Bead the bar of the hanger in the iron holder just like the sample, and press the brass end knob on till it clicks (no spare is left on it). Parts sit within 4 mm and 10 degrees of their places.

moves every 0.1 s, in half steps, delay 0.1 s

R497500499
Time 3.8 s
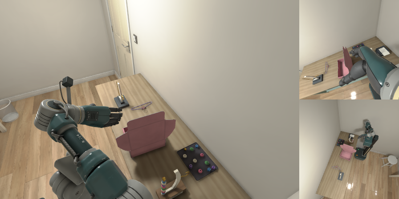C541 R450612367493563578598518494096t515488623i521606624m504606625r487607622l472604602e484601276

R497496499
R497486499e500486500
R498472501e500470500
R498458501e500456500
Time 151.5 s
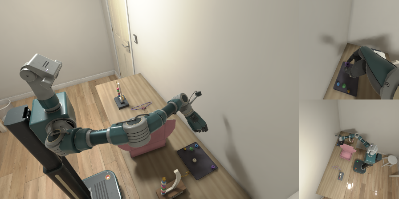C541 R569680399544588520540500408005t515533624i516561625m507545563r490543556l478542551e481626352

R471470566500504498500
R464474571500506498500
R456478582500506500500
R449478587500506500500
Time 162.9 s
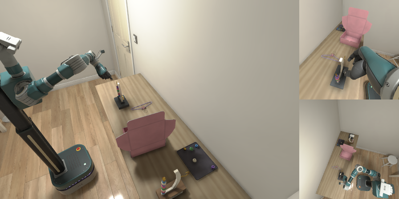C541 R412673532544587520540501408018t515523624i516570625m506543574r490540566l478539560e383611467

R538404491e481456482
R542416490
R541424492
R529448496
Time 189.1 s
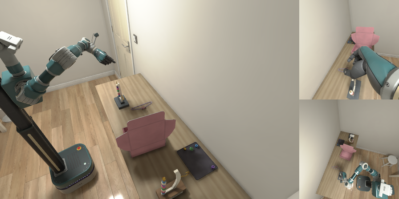C541 R424638529562571534548500412015t515525624i516568626m506544574r490540566l479539560e378595454

B504485497
B505479496
B507473495
B508468494
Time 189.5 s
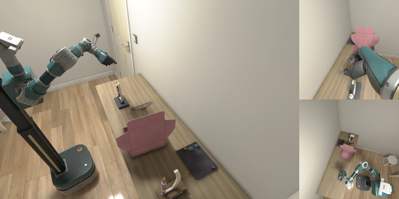C541 R428638524563571533547500412015t515525624i516568626m506544574r490540566l479539560e382595450

B509463493
B510458492
R496498499 B511453491
B512450491
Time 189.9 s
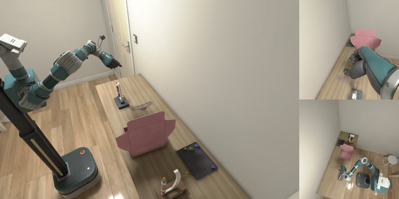C541 R440638511563571532545500411015t515525624i516568626m506544574r490540566l479539560e393595438

B512447490
B513444489
B514441489
B514439489
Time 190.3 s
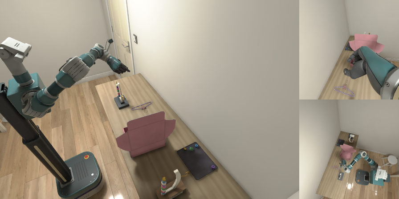C541 R457638492564571530543500410015t515525624i516568626m506544574r490540566l479539560e408595420

B514437488
B514436488
B515436488
B515437488
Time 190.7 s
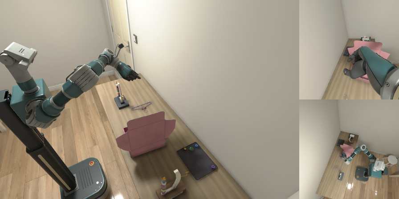C541 R477638469565571528540500408015t515525624i516568626m506544574r490540566l479539560e425595398

B515438488
B514440488
B513442489
B513445489
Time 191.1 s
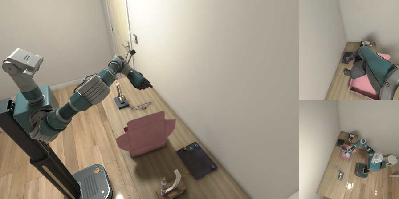C541 R496638445566571526537500407015t515525624i516568626m506544574r490540566l479539560e442595376

B512447490
B512451491
B511455492
B510460493
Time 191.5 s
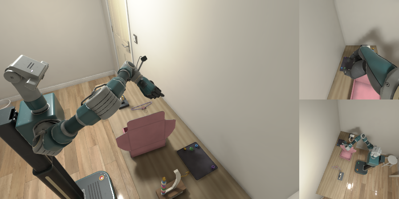C541 R511638424567571524534500406015t515525624i516568626m506544574r490540566l479539560e455595357

B508465493
B507470494
B506475495
B505481497
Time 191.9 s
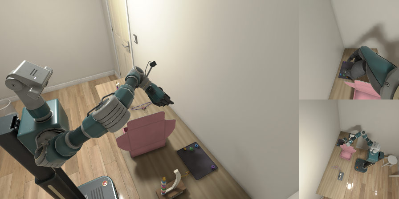C541 R521638409567571523533500405015t515525624i516568626m506544574r490540566l479539560e464595343

B503487498
B502493498
hold
hold
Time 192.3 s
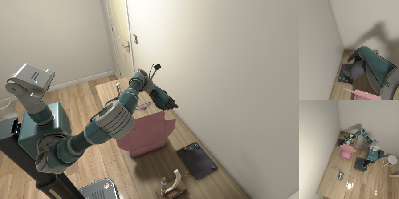C541 R526638403567571522532500405015t515525624i516568626m506544574r490540566l479539560e468595338

hold
R514524486500498500500
R531550471500496500500
R550576455500490500500
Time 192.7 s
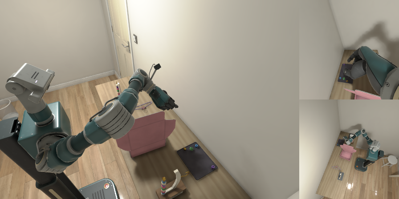C541 R526639403567570523532500405015t515525624i516568626m506544574r490540566l479539560e468596337

R554584452500484500500
R552586452500480500500
R547580457500480500500
R544574465500482500500
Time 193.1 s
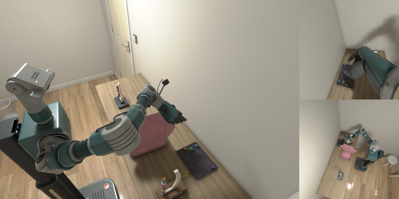C541 R537655393564571529541500409015t515525624i516568626m506544574r490540566l479539560e473604327

R539572474500484500500
R537572482500484498500e519558469
R534574487500484498500e519560473
R533576493498486500500
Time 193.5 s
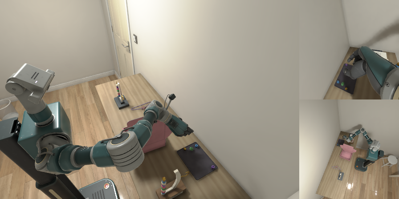C541 R546670388561571536551500414015t515525624i516568626m506544574r490540566l479539560e477613319

R530576501498486500500
R527578510500484500500
R524578516500484500500
R523580520500484500500
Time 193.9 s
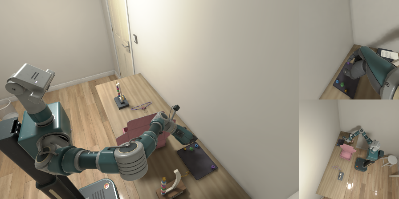C541 R553686388556571542560500420015t515525624i516568626m506544574r490540566l479539560e480623318

R522582528500484500500
R523590536500482498500
R523594546500480498500
R522600550500478500500e510564554
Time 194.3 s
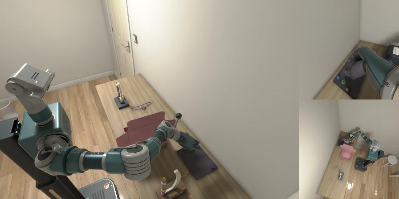C541 R558703393551571548569500427015t515525624i516568626m506544574r490540566l479539560e483633323

R522602550500478500500
R522602550500478500500
R523600546500480500500
R522582538
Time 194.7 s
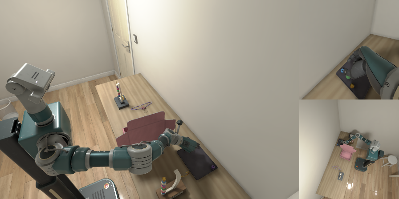C541 R563724404543571555579500438015t515525624i516568626m506544574r490540566l479539560e484647334

R518562527500494498500
R510532516
R501510504
hold
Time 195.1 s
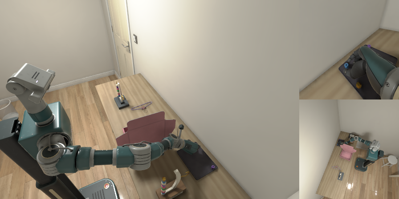C541 R567738410540571558583500444015t515525624i516568626m506544574r490540566l479539560e482660343

hold
hold
hold
R509512506
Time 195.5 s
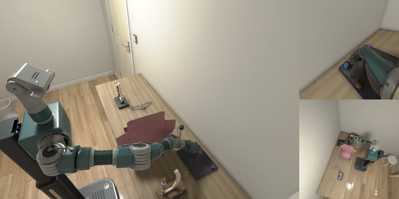C541 R567737409540571558582500443015t515525624i516568626m506544574r490540566l479539560e482659343

R521524509
R519536509
R511532506t500503500i500496500
R502524502t500505500i500494500
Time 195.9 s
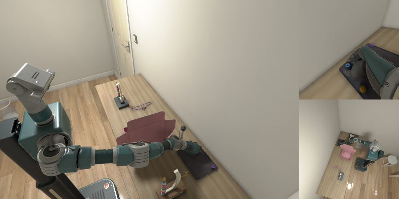C541 R571743411540571558583500443015t515525624i516567626m506544574r490540566l479539560e480665348

R498512500t500505500i500493500
Rt500505500i500494500
R496500499500502500500t500504500
Rt500501500i501496499
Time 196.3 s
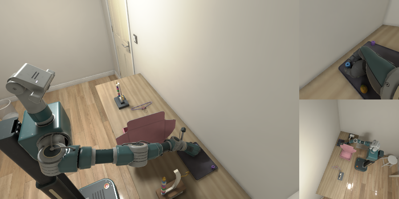C541 R571746411540571558582500443007t515530625i515561626m506544574r490540566l479539560e478669351

Rt500505498i501492497m500500499r500501499l500500499
Rt501510497i502488496m500500497r500500497l501500497
Rt501511496
Rt501512496m500500497r500500497
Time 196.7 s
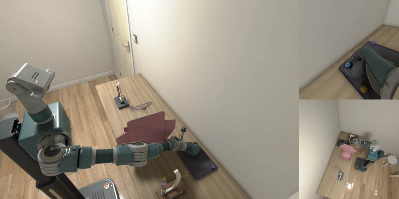C541 R571746411540571558582500443006t515530624i516558625m507544572r490540564l479539558e478669351

R494496497i502489496m500500497r500500497l501500497
Rt501512497m500500497
R496496497i502488496m500500497r500500497
Rm500500497r500500497l500500498
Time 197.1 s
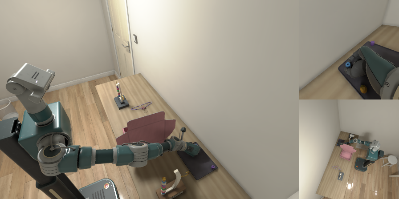C541 R571745411541571558582500443005t515531624i516559625m507544569r490540561l479539555e478669350

hold
Rm500500497r500501497l500500498
R496484499
R496462499m500500497l500501499
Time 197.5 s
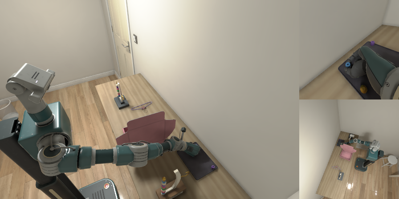C541 R571745411540571558582500443005t515531624i516559626m507544566r490540558l479539553e478669350

R493436495500502500500
R486422488500506500500m500501498r499501499l500501499e520430463
R477408476500512500500e519418455
R469400467500516500500e514412448
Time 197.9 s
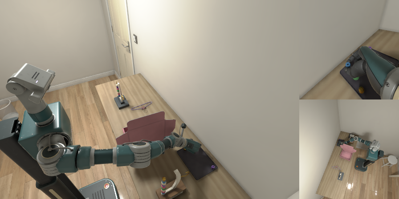C541 R570733409542571557580500441005t515531624i516559626m507545563r490541557l478540552e482659345

R464392460500516500500r500502499l500501499
R463392456500516500500
R463392456500518500500
R461394455500518502500
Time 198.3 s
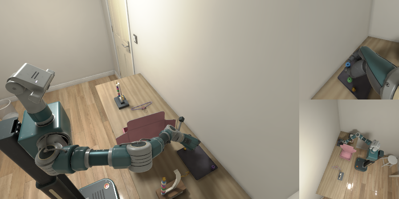C541 R564712400548570552573500432005t515531624i516559626m507545563r490543556l478542551e484642333

R460396457500516502500
R462400461500516500500
R463408468500514500500e484446463
R464416474500514500500t502512497e484450473
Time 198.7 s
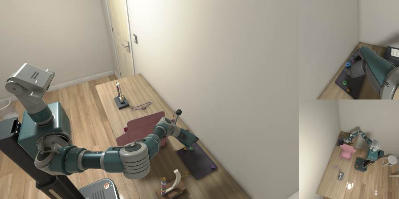C541 R556692392554570546565500424005t515531624i516559626m507545563r490543556l478542551e482628321

R462422482500512502500e483454479
R459424487500512502500
R454426495500512500500
R451426500500514500500
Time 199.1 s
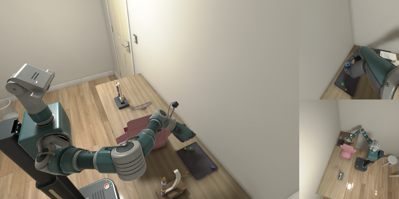C541 R549677388557571542559500419005t516531624i516559626m507545563r490543556l478542551e478619316

R448430508500512500500
R447432514500512500500
R444436521500512500500
R441438527500512500500
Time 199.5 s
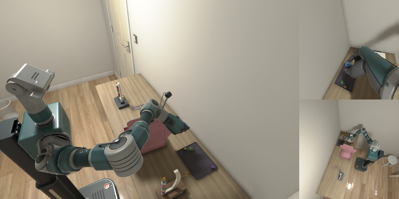C541 R539663389561570537552500414005t516531624i516559626m507545563r490543556l478542551e475611316

R434436534500514502500
R427432541500514500500e484454548
R419430548500516500500
R415428553500516500500
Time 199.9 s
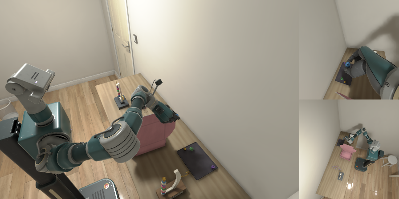C541 R526650395564571531544500410005t516531624i516559626m507545563r490543556l478542551e473604323

R414428555500518502500e458436574
R414426555500518500500e432416580
R416428553500514500500e419412576
R422436546500510500500e432438558
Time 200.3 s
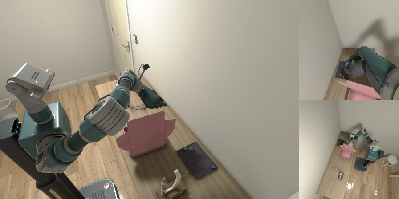C541 R510636405567571523533500405005t516531624i516559626m507545563r490543556l478542551e464590337

R444454532e460466536
R473478516
hold
hold
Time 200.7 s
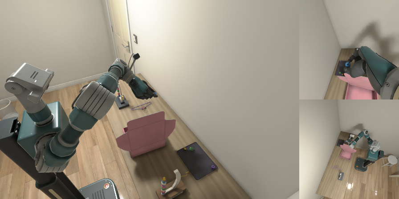C541 R501628410567571521530500404005t516531624i516559626m507545563r490543556l478542551e454581345

hold
Rt503512496i501488496
hold
hold
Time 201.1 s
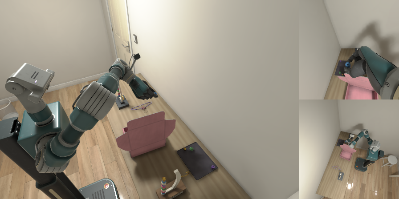C541 R501628410567571521530500405005t517532624i516559626m507545563r490543556l478542551e454581345

hold
hold
Rt500511497 B500501500
B499506501
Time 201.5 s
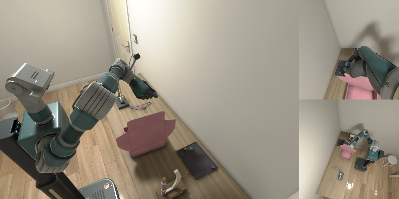C541 R501629410567571521530500405005t518532624i516559626m507545563r490543556l478542551e454581345

B497514503
R495498505 B494523505
R492498509 B492531507
Rt499512497 B490539508
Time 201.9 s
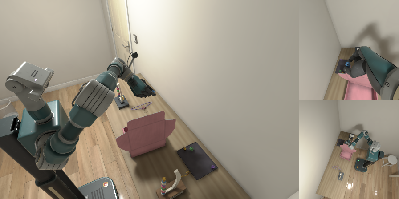C541 R497629416567571522531501405005t517532624i516559626m507545563r490543556l478542551e452581350

B489546510
B488552511
B486556512
B485561513
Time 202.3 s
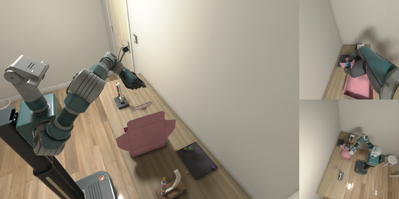C541 R483628435566571524533500406005t516532624i516559626m507545563r490543556l478542551e441581367

B483565514
B483569514
B482571515
B482573515
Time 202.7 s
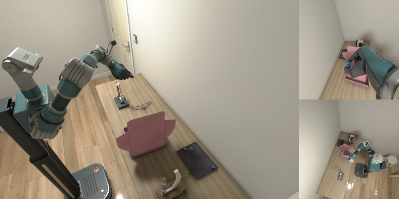C541 R461628464565571527537500407005t516532624i516559626m507545563r490543556l478542551e419581396

B482573516
B482573515
B482572515
B483570515
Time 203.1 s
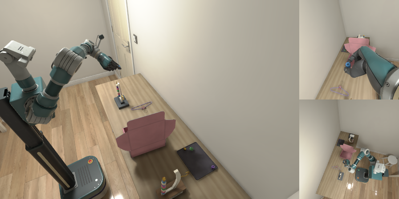C541 R440629488564571529541500409005t516532624i516559626m507545563r490543556l478542551e404582415

B484567514
B485562514
B485558512
B487552511
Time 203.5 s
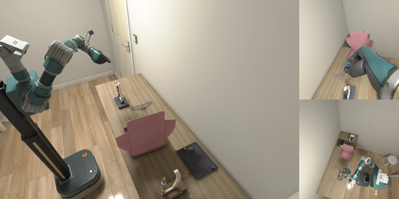C541 R419628513563571531544500410005t516532624i516559626m507545563r490543556l478542551e385582438

B488547509
B490540509
B492533507
B494525506
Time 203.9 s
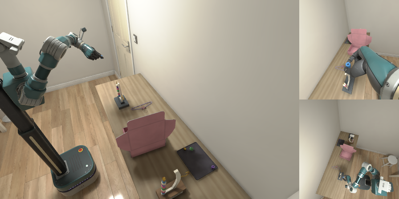C541 R403628528562571533547500412005t516532624i516559626m507545563r490543556l478542551e370582454

B496517503
B498509502
hold
hold
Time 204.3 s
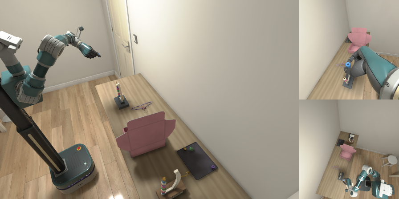C541 R397628534562571534547500412005t516532624i516559626m507545563r490543556l478542551e364582461

hold
hold
hold
hold
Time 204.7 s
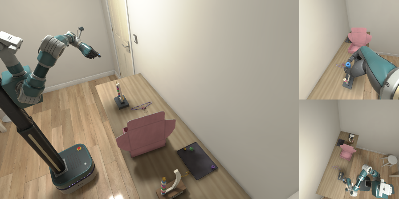C541 R398629533562571534548500412005t516532624i516559626m507545563r490543556l478542551e365582461

hold
hold
R501530503
R507564505
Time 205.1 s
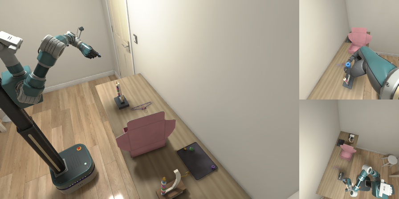C541 R398630533562571534547500412005t516532624i516559626m507545563r490543556l478542551e365582461

R514598507
R516608508
R517616506
R517616506
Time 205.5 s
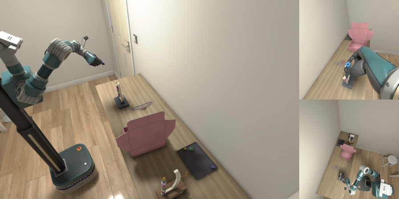C541 R401648535562571534547500412005t516532624i516559626m507545563r490543556l478542551e369588465

R517616506e524554539
R516616508e531568537
R514612507499500497500e537580533
R515608506e536582528
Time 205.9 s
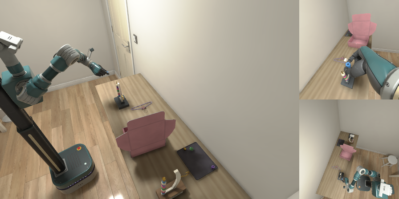C541 R405671536562571534547500412005t516532624i516559626m507545563r490543556l478542551e375599472

R513588505e529572519
R508564503e524562509
R502532501e517540500
R498510499
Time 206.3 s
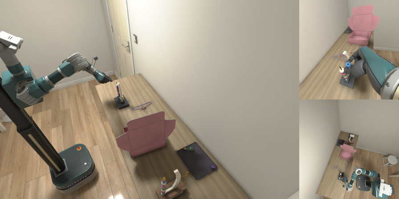C541 R408688537562571533547500412005t516532624i516559626m507545563r490543556l478542551e382616476

hold
hold
hold
R509500510
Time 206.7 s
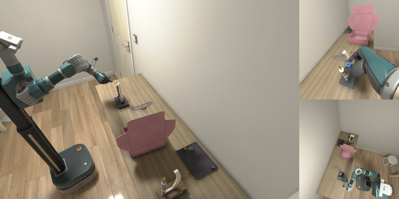C541 R408688537563571533547500412005t516532624i516559626m507545563r490543556l478542551e382616476

R521500518
R528500523
R526500522
R523500519
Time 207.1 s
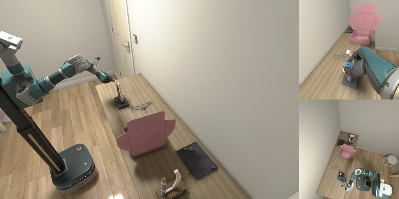C541 R413688540562571533547500412005t516532624i516559626m507545563r490543556l478542551e382617477

R519502513e506520502
R510504508e512528496
R506508502e513526494
R504506500
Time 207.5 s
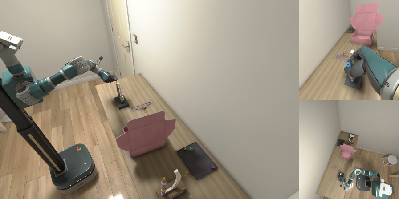C541 R416689543562571533547500412005t516532624i516559626m507545563r490543556l478542551e383620478

R503508499
R500506500
R500508500
R500506500
